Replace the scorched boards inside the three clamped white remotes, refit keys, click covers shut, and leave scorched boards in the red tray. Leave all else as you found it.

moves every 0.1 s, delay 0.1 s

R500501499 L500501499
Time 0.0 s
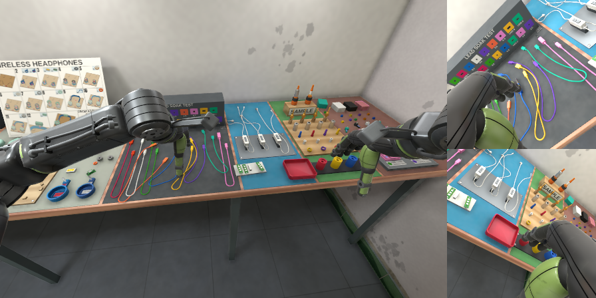C542 R573583322500600499499501600096t515488623i521606624m504606625r487607622l472604602e629572260 L473592341500600499501499400096t515512623i521394624m504394625r487393622l472396602e402564297

Rm500498500
Ri498500500m500481499r500489501l500498501
Ri496500500m500456485r500458494l502476507
Ri495500500m502446462r502437467l506446496
Rm502461457r503451448l507440468
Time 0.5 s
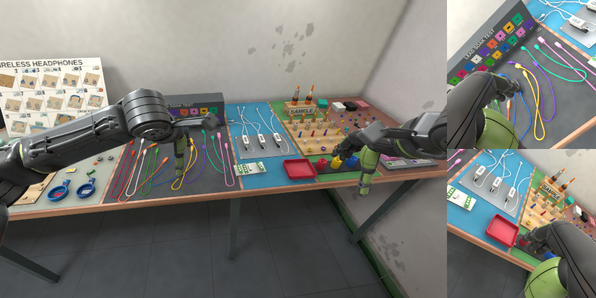C542 R573583322500600499499501600091t515488623i519605624m504582622r487588622l472597606e629572260 L473592341500600499501499400096t515512623i521394624m504394625r487393622l472396602e402564297

Ri498500500m502484470l505463455
Rl501490466
Rm500499494
Rm500500496r500500498l500502495
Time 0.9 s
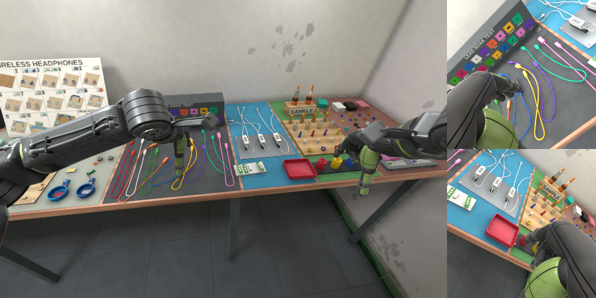C542 R573583322500600499499501600072t515488623i515605624m506544579r490539571l479538566e629572260 L473592341500600499501499400096t515512623i521394624m504394625r487393622l472396602e402564297

Rm500500497r500501496l501501497 Lm500502500
Rr500501496 Li498500500m500519499r500511501l500502501
Rr500500498l500500499 Li496500500m500544485r500542494l502524507
Rr500500499 Li495500500m502554462r502563467l506554496
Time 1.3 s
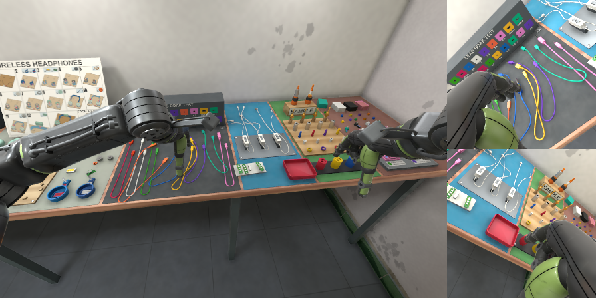C542 R573583322500600499499501600072t515488623i515606624m506544574r490540567l479539560e629572260 L473592341500600499501499400096t515512623i521394624m504400625r487396622l472396603e402564297

Lm502539457r503549448l507560468
Li498500500m502516470l505537455
Ll501510466
Lm500501494
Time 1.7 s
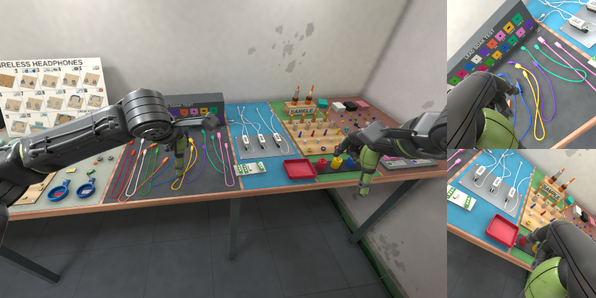C542 R573583322500600499499501600072t515488623i515606624m506544574r490540566l479539560e629572260 L473592341500600499501499400071t515512623i516396624m506456581r490460574l479462576e402564297

Lm500500496r500500498l500498495
R499498499 L499498500r500499496l501499497
R499491499e499491502 L499491499e500490500
R499482500e500482501 L499482499r500500498l500500499e500482500
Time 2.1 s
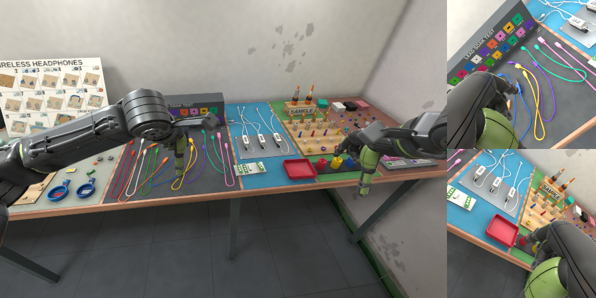C542 R573582322500600499499501600072t515488623i515606624m506544574r490540566l479539560e628572260 L473591341500600499501499400072t515512623i515394624m506456575r490460569l479461561e402564297

R500476500e500477501 L500476499r500500499e500476500
R500475499e499477502 L500476499e501476501
R500477499e500478501 L500478499e500477500
R499482499e501478498 L499483499e499479500
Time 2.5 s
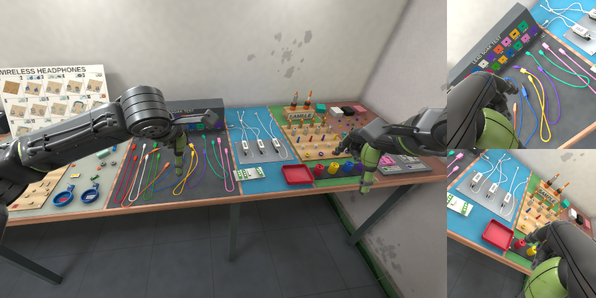C542 R573581322500600499499501600072t515488623i515606624m506544574r490540566l479539560e628572261 L473590341500600499501499400072t515512623i515394624m506456575r490460566l479461560e402563297

R499491499e501484497 L499490499e499486499
hold
hold
R500500499
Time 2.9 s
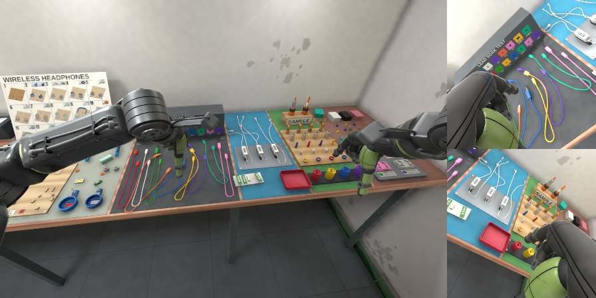C542 R573583322500600499499501600072t515488623i515606624m506544574r490540566l479539560e629572260 L473592341500600499501499400072t515512623i515394624m506456575r490460566l479461560e402564297

hold
hold
B501498501
B505492504
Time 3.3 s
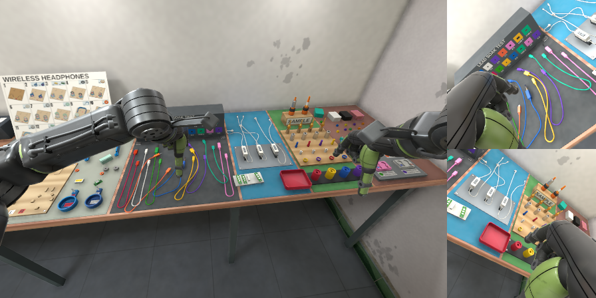C542 R573583322500600499499501600072t515488623i515606624m506544574r490540566l479539560e629572260 L473591341500600499501499400072t515512623i515394624m506456575r490460566l479461560e402564297

B510483508
B515475512
B520467515
B524461518
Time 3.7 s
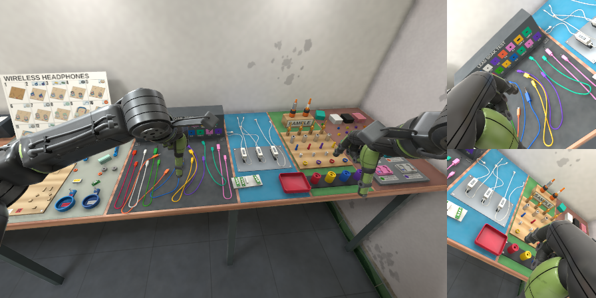C541 R573582322501600499499501600072t515488623i515606624m506544574r490540566l479539560e629572261 L473591341500600499501499400072t515512623i515394624m506456575r490460566l479461560e403564297

B527456520
B531450523
B533446525
B536443527
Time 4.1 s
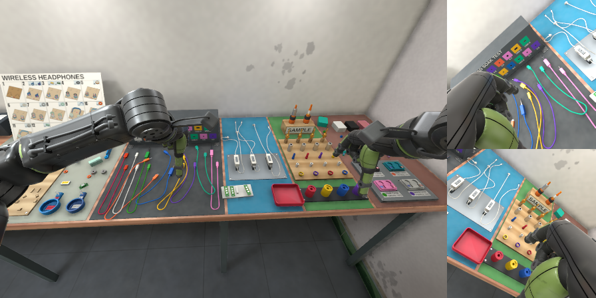C542 R573582322500600499499501600072t515488623i515606624m506544574r490540566l479539560e629572261 L473591341500600499501499400072t515512623i515394624m506456575r490460566l479461560e402564297

B537442528
L500500498 B537442528
B536443527
B534444527
